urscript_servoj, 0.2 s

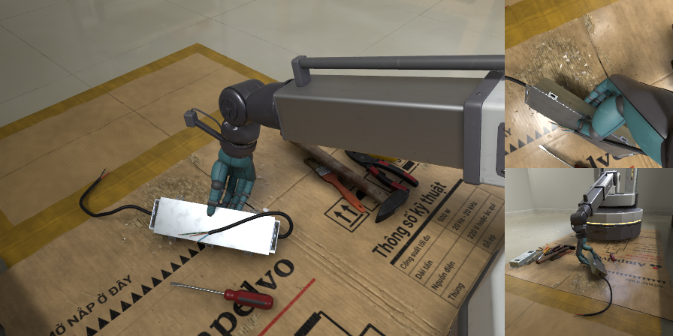R joints -3 71 232 10 -66 64, 738 111 64, -20 67 -72, 39 -62 -68, 34, tips 15 22 122, 21 71 123, 4 71 123, -13 70 120, -28 69 108. Torso joints 10. Camera 325 434 655, 51 -53 -68, -72 -69 0
servoj([-0.0581, 1.2337, 0.232, 0.1739, -1.1513, 1.1220])
rq_move(162)
set_thumb([0.015, 0.022, 0.122])
set_index([0.021, 0.071, 0.123])
set_middle([0.004, 0.071, 0.123])
set_ring([-0.013, 0.070, 0.120])
set_little([-0.028, 0.069, 0.108])
set_torso([0.010])

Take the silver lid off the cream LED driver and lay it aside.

servoj([-0.0140, 1.2224, 0.254, 0.2938, -1.2246, 1.0520])
rq_move(202)
set_thumb([0.015, 0.046, 0.114])
set_index([0.021, 0.061, 0.121])
set_middle([0.004, 0.063, 0.121])
set_ring([-0.012, 0.066, 0.119])
set_little([-0.028, 0.068, 0.107])
